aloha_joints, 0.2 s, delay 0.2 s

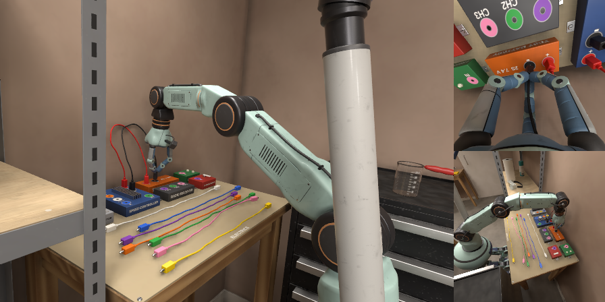R joints 14 42 39 3 80 -59, 649 -149 77, 12 -2 -99, 69 72 7, 1, tips 0 -9 146, 7 4 145, -8 5 145. Torso joints 127. Base. Camera -112 595 356, 53 -83 -19, -83 -55 8
[0.237, 0.726, 0.685, 0.058, 1.404, -1.032, 0.01, 0.000, -0.009, 0.146, 0.007, 0.004, 0.145, -0.008, 0.005, 0.145, 0.127, 0.000, 0.000, 0.000]

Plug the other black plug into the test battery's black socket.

[0.236, 0.735, 0.707, 0.059, 1.374, -1.033, 0.00, 0.000, -0.006, 0.144, 0.003, 0.002, 0.143, -0.002, 0.001, 0.142, 0.127, 0.000, 0.000, 0.000]
